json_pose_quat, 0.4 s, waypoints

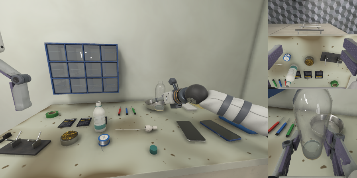R 684 -220 116, 90 20 -38, 22 -98 0, 49. L 343 220 230, 0 0 -100, 0 100 0, 120. Camera 148 -12 306, 97 -12 -23, -12 -99 0
{"right": {"position": [0.684, -0.220, 0.116], "rotation": [0.060, -0.825, -0.091, -0.554], "gripper": 0.049}, "left": {"position": [0.343, 0.220, 0.230], "rotation": [0.000, -0.001, 1.000, 0.000], "gripper": 0.120}}

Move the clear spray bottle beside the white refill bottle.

{"right": {"position": [0.666, -0.130, 0.116], "rotation": [0.105, -0.813, -0.159, -0.550], "gripper": 0.044}}
